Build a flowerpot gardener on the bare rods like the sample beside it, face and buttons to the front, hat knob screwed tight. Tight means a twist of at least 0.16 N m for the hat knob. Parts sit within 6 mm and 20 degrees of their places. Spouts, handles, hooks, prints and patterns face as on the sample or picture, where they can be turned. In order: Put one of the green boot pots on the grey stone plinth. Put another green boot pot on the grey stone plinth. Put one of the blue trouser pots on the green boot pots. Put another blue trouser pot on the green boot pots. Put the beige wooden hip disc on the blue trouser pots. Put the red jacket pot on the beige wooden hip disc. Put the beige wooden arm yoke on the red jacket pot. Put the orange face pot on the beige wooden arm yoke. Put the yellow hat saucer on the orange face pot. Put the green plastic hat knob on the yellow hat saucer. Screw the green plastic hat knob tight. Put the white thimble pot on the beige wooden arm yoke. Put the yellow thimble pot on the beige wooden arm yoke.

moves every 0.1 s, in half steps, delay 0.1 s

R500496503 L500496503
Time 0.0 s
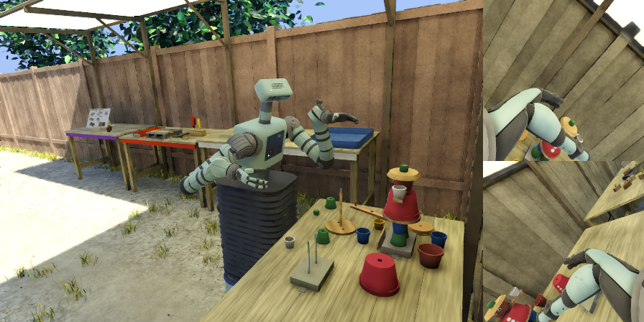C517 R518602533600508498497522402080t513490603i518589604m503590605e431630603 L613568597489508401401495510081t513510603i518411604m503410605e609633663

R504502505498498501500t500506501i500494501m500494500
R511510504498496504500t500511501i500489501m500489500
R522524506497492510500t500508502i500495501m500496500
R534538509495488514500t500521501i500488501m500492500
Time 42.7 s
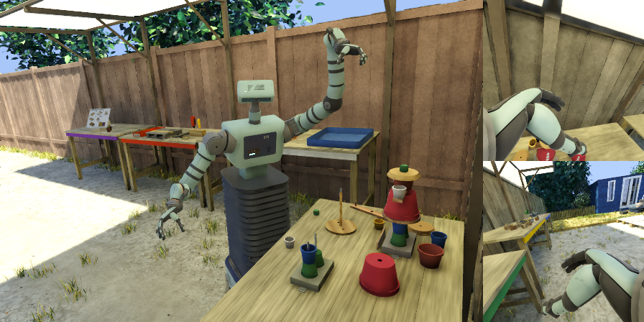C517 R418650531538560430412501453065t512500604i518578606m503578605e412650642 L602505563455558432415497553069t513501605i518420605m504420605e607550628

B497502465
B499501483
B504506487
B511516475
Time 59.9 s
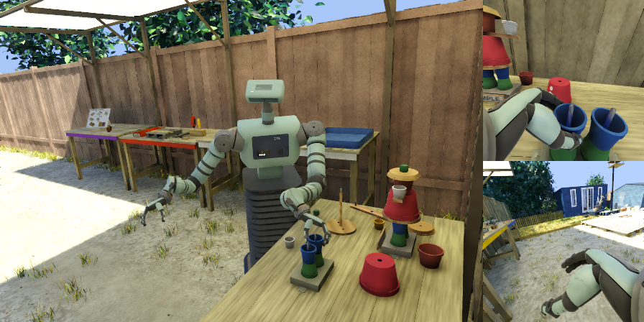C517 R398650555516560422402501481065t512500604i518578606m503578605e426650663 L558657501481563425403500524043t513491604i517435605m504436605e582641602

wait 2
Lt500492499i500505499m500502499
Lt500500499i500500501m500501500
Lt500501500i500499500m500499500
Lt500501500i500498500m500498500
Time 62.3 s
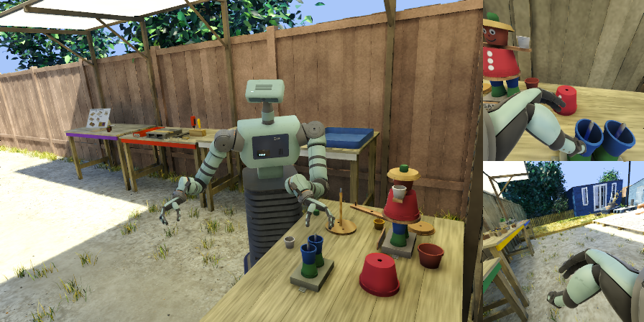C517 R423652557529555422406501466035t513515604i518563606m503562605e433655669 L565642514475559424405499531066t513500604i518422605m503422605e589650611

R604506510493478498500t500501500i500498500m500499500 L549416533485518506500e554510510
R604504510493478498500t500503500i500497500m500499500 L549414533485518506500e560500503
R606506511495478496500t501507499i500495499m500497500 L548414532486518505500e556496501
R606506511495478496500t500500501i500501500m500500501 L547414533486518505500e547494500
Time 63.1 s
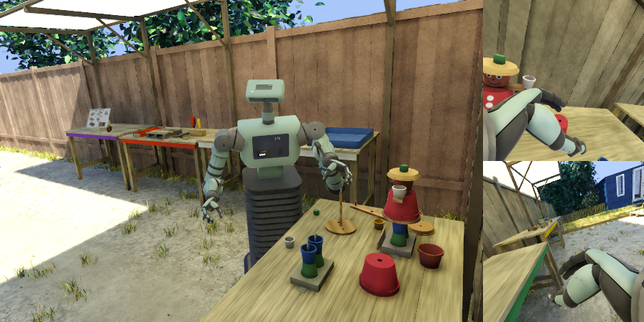C517 R470655562555546431422501438031t513517604i518561605m503561605e448662674 L585605528448539424417500556066t513500604i518422605m503422605e610648612

R603506511495478496500 L545418531487518510500
R602506509494478495500 L544422529489518508500
R603506508495478494500 L536434525490514507500
R603506508496478495500e530510487 L527446520492512506500
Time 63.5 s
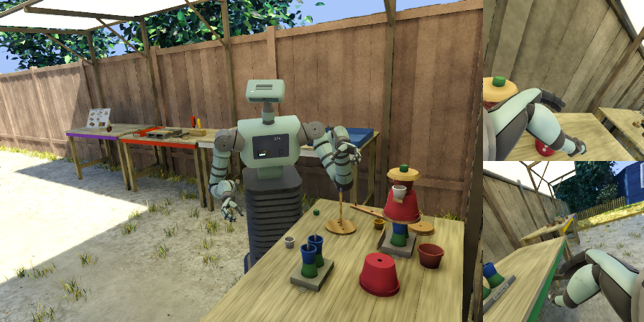C517 R493657564567542439432500426032t513517604i518561605m503562605e457664674 L594588534437529429425500566066t513500604i518422605m503422605e617643609

R602508509496480495500e526508485 L520462513496508505500
R602508509495480494500e513506478 L513474510497504502500
R602506509495478494500e507506470 L505486506497502502500
R602506509496478495500e503506460 L500494503
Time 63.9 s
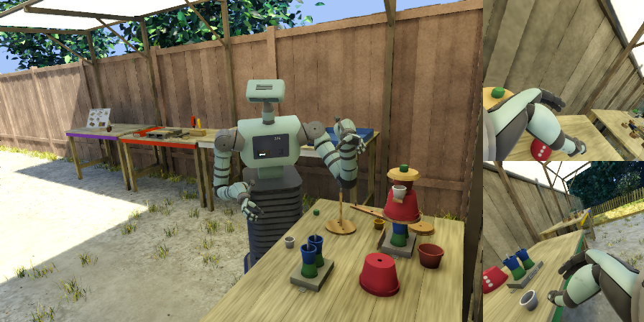C517 R516658566577537448444500417032t513517604i518561605m503562605e462666670 L597583536433526431428500570066t513500604i518422605m503422605e620641608

R602508509498478494500e503504453 L500496503500500500500
R602508509498478494500e501504447
R602508509495478494500e514504448
R600508508498478494500e528504454
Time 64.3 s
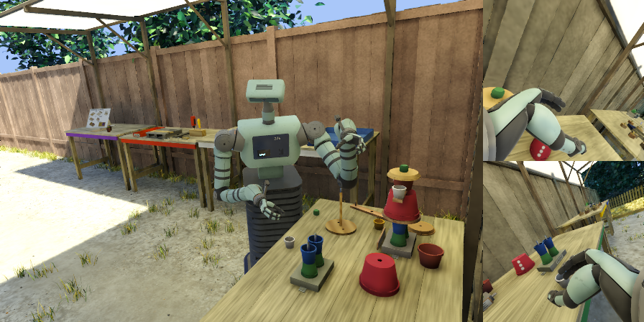C517 R537660568585533459456500410032t513517604i518561605m503562605e463667663 L597583536433526431428500570066t513500604i518422605m503422605e620641608

R602506507498478494500e538502457
R602506507498478494500e543500458
R600508508498478494500e545498457
R600508508498480494500e547496455
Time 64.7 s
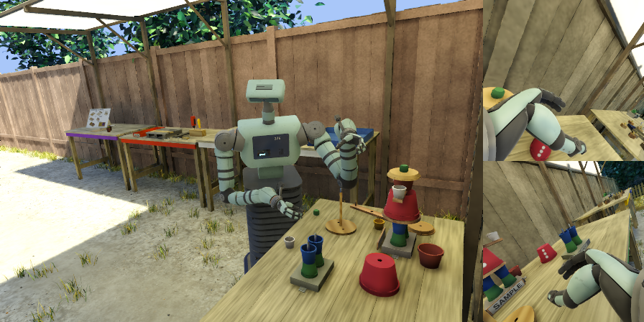C517 R560662571592528473471500404032t513517604i518561605m503562605e472668655 L597583536433526431428500570066t513500604i518422605m503422605e620641608

R599508506500480493500e548492454
R595508507500480493500e545490454
R580506508499482496500e535486449
R564504505500486497500e522486446
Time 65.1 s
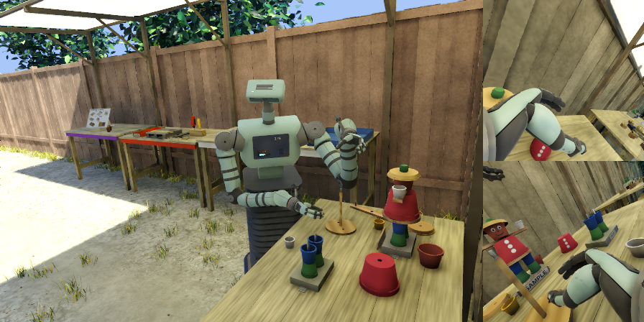C517 R584664573597523488487500401032t513517604i518561605m503562605e485665644 L597583536433526431428500570066t513500604i518422605m503422605e620641608

R544502502500490497500e515488456 L497496502
R526500501500494497500e511490472
R511498502e505494484
hold
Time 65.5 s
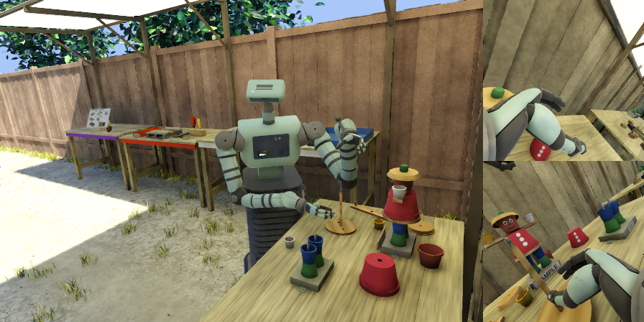C517 R591664574598521493492500400032t513517604i518561605m503562605e487664638 L597583536433526431428500570066t513500604i518422605m503422605e620641608

R498498501
hold
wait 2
R496498501 L497496502
L494496502
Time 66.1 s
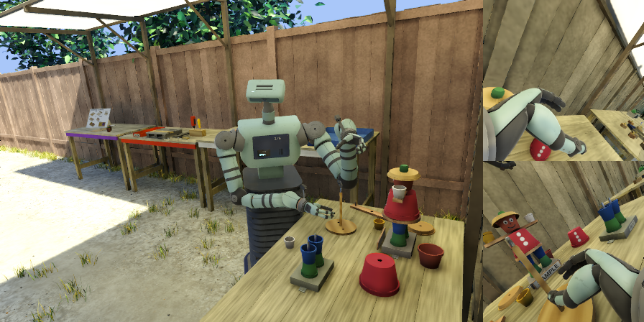C517 R591665574598521493492500400032t513517604i518561605m503562605e487663637 L597583536433526431428500570066t513500604i518422605m503422605e620641608

hold
hold
hold
R498494501 L498494504
Re498510491 Le504502489
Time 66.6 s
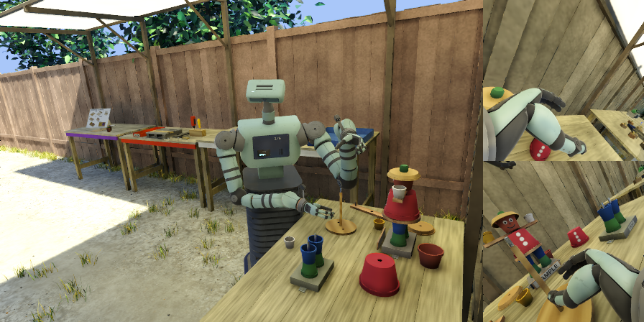C517 R591665573598521493492500400032t513517604i518561605m503562605e487664637 L596583536433526431428500570066t513500604i518422605m503422605e620641608

Re498522487 Le506506478
Re496530485 Le506508471
R497496500e498528487 L497496500e504506472
R498498501e500522490 L497496502e502506479
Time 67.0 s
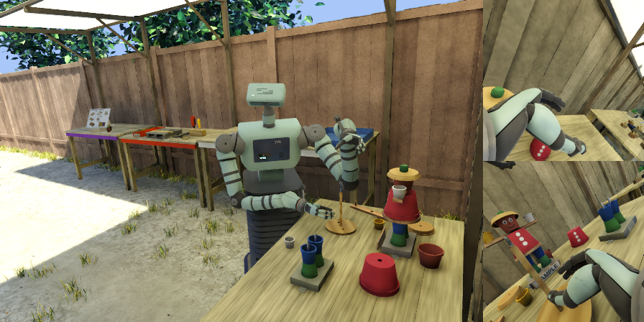C517 R591665573597521493492501400032t513517604i518561605m503562605e486669635 L596583535433526431428500570066t513500604i518422605m503422605e621642602

R500496503e501510494
Re500500497
hold
hold
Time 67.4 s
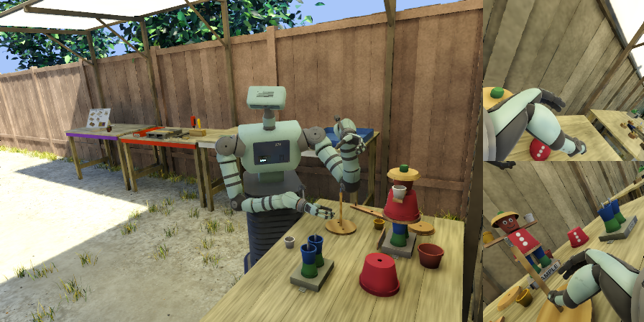C517 R591665573598521493492500400032t513517604i518561605m503562605e486670634 L596582536433526431428500570066t513500604i518422605m503422605e621642601

hold
R507500500
R520502500e516494491
R532506499e523490483
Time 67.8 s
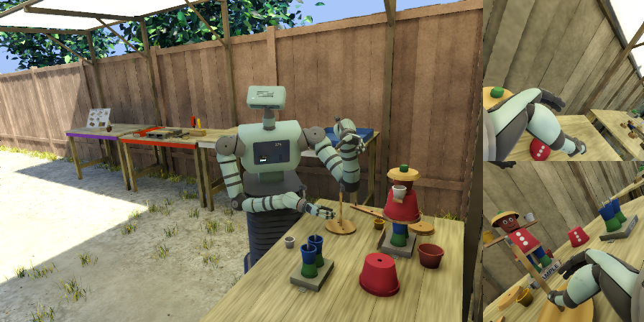C517 R592665573598521493492500400032t513517604i518561605m503562605e487670635 L596583536433526431428500570066t513500604i518422605m503422605e621642601

R539510499e529488481
R533510501e526490485
R523506501e520492490
R510502500e510494493
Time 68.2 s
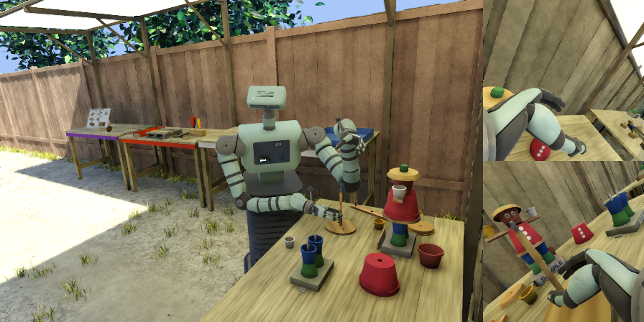C517 R600668573598521493492500400032t513517604i518561605m503562605e493668632 L596583536433526431428500570066t513500604i518422605m503422605e621642601

hold
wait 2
Rt500503500i500497500m500498500
Rt500505500i500495500m500495500
Ri500495500
